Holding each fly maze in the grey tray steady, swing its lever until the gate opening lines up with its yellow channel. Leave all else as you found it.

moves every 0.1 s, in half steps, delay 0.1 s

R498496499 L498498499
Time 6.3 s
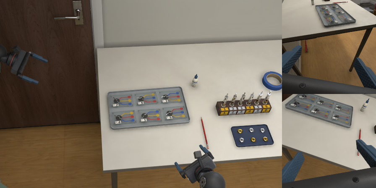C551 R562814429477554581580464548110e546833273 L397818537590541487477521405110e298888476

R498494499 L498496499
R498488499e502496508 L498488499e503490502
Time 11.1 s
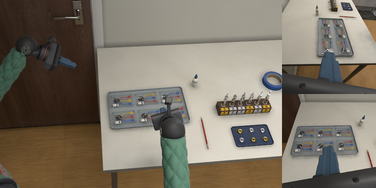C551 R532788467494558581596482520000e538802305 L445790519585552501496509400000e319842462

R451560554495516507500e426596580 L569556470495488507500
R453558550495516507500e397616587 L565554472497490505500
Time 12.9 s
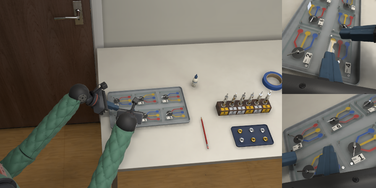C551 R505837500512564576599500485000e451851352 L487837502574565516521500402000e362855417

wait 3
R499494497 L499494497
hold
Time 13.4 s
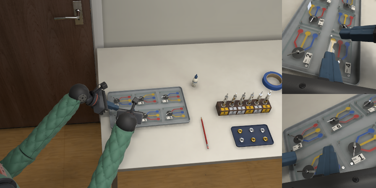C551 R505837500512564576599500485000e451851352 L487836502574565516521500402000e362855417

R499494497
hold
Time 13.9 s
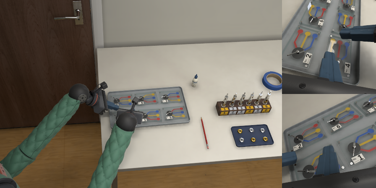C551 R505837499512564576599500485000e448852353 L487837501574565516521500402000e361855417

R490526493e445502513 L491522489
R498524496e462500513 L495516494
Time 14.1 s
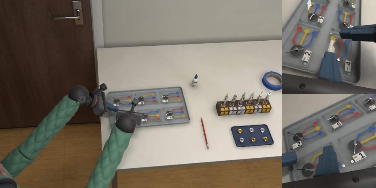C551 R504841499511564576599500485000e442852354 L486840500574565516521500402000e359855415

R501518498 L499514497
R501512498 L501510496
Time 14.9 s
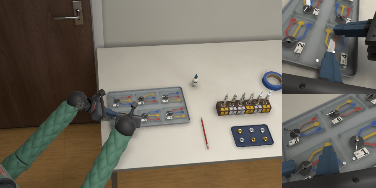C551 R504843499512564576599500485000e439852354 L485843494574565516521500402000e358856409

L504496491
hold
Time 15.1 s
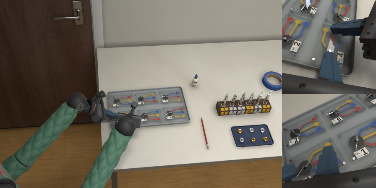C551 R504843498512564576599500485000e439852354 L486843494574565516521500402000e358856409

hold
L499498497
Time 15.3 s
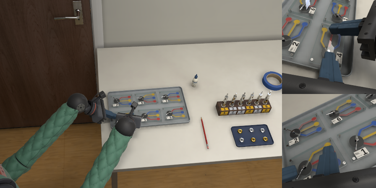C551 R504843499512564576599500485000e439852354 L486842493574565516521500402000e358856409

hold
hold
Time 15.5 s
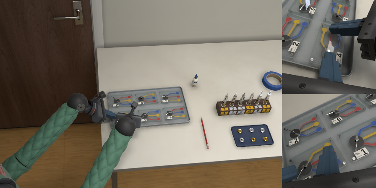C551 R504843499512564576599500485000e439852354 L486843493574565516521500402000e358856408

hold
R499488497 L498486499
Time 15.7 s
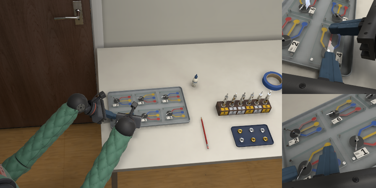C551 R504843499512564576599500485000e439852354 L486843493574565516521500402000e358856408

R498474499 L499476502
R497474508 L499476512
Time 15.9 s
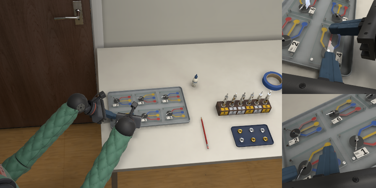C551 R504841499512564576599500485000e439852355 L486840494574565516521500402000e359856409

R496484517e516494519 L499484526500498500500
R494490530500498500500e535492517 L495488550501494498500
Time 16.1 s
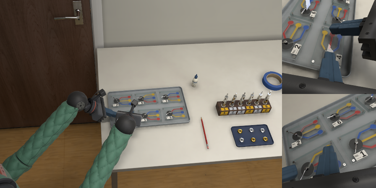C551 R504840500512564576599500485000e440851357 L486839495574565516521500402000e360856411

R492490540502496501500e535488527 L493486573501492498500e538492529
R492494548503496499500e526486533 L494490583500490500500e557488520
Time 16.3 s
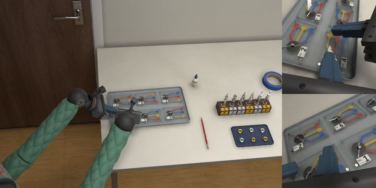C551 R503839505510564576599500486000e444850359 L485838505574565518524500403000e363855414

R490496549503496499500e533486530 L495496581500490500500e550490527
R491498545501496498500e534486528 L496498577503492499500e531492540
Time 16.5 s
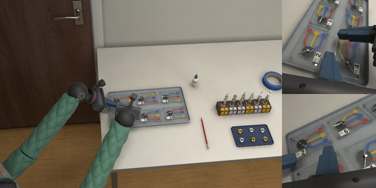C551 R502839509510564577599500487000e446849362 L485838511573565520527499404000e368854416

R491500538501496498500 L494502569503492499500e518492544
R494500527 L495504550500494500500e512494532
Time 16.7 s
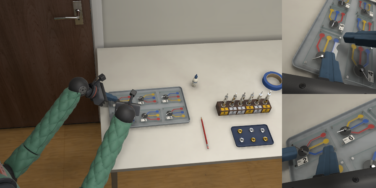C551 R501839514509564577599499489000e449848365 L485838520573564523529500404000e370853420

R495498518502498501500 L496502534500494500500e510494524
R497500508 L498500518e507496515
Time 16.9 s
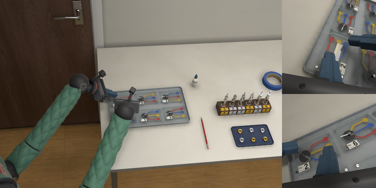C551 R501839517508563577599499490000e449847366 L484839525573564524531500405000e370853423

R499498502 L499500504
L500498500
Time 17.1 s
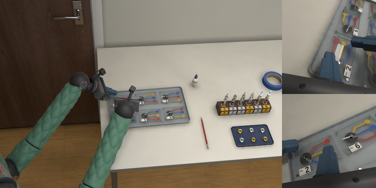C551 R501840518508563577599500490000e449847367 L484839527572565525532500405000e371853423

hold
hold
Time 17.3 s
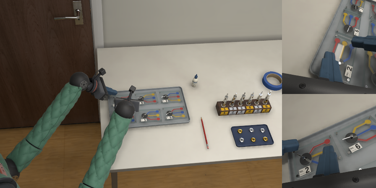C551 R501840518508563577600500490000e449847367 L484839527572565525532500405000e371853423

hold
R501508498 L501506496
R501518498 L501514496
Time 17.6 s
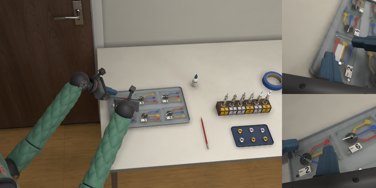C551 R501840518508563577600500490000e449847367 L484840527572564525532500405000e370853423

R501518498 L501512496
R499510497 L498508496
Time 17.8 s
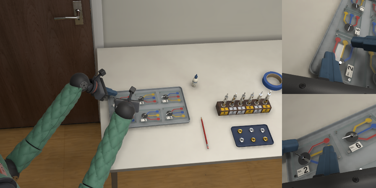C551 R501843519508563577600500490000e448848366 L484842527572564525532500405000e370853422

L495504494
L491500489
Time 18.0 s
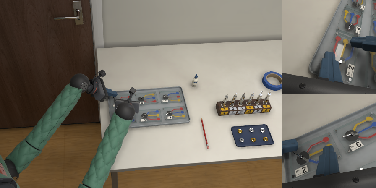C551 R501843518508563577600500490000e448848366 L484842526572564525532500405000e369853422

L490496483
L489496480
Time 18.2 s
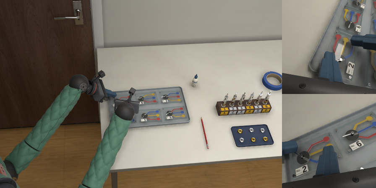C551 R500843518508563578600500490000e448848366 L483843525572564525532500405000e369853420

L491496482
L496498485
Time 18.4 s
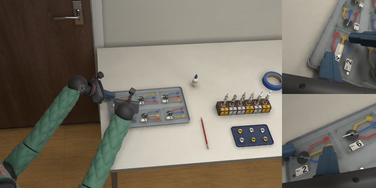C551 R501843518508563578600500490000e448848366 L481842523572564525533500405000e368854418

hold
L501498496
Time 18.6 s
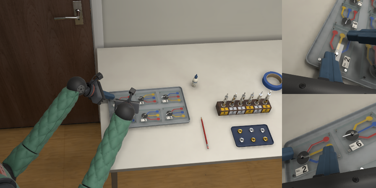C551 R501843518508563578600500490000e448848366 L481843522572564525533500405000e368854418

R501504498
hold
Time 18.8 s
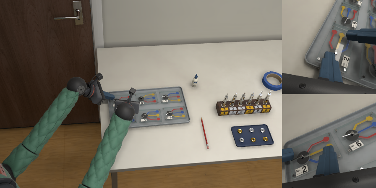C551 R501843518508563578600500490000e448848366 L481843522572564525533500405000e368854418

L499496497
hold
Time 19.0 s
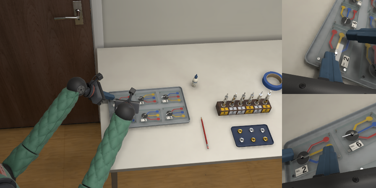C551 R501843518508562578600500490000e448848366 L481843522572564525532500405000e367854418

hold
hold
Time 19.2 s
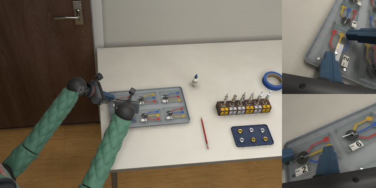C551 R501843518508562578600500490000e448848366 L481843522572564525532500405000e367854418

R501488498 L499486497
R504476498 L502476497
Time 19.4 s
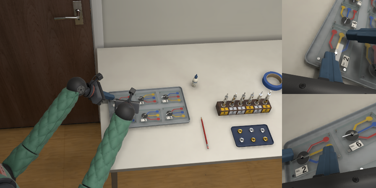C551 R501842518508563577600500490000e448848366 L481841522572565525532500405000e368854418

R517472504500498500500 L516476501501502498500e516494523
R535480509e522486527 L537482506e526492530
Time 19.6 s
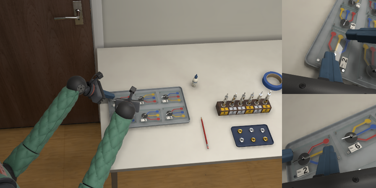C551 R503839519507563577600500491000e449847368 L483839523573564524532500405000e369854419

R567486519500498500500e523478547 L567486512501504498500
R589488530503496499500e543468554 L592486517501506498500
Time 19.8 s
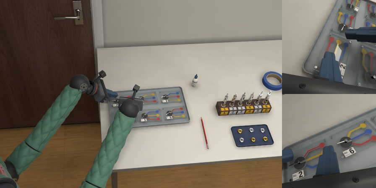C551 R509838521507563578600500491000e452845372 L489838524573564524531500405000e373852423

R591496531503494499500e564466544 L596494520501508498500
R585500524e567468534 L586500516501506498500
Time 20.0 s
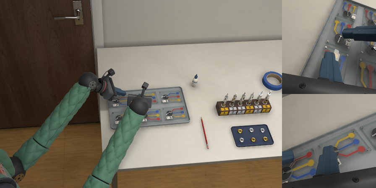C551 R519838525505562578600500494000e458842376 L500838526574563522528500404000e380849427

R564502517500498500500 L564502510501504498500
R542500509 L543500505
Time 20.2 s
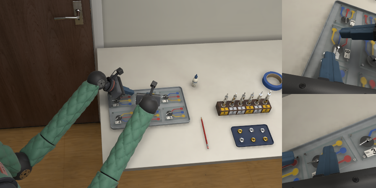C551 R528840528504562578600500495000e463839379 L509839528575563520526500403000e385847430

R521500505 L522498500501502498500
R509500501 L510500500
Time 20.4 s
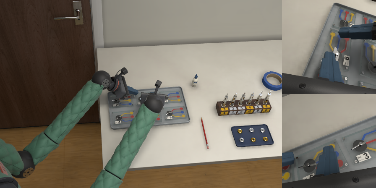C551 R530840528504562578600500495000e465838380 L511839528575563520525501403000e387847431

R503500499
hold
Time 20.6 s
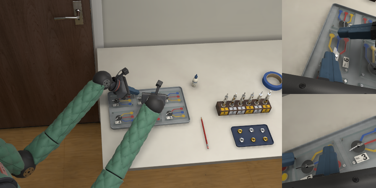C551 R530840528504562578600500495000e465838380 L511839528575562520525501403000e387847431

hold
L499496497
R498498499 L499498497
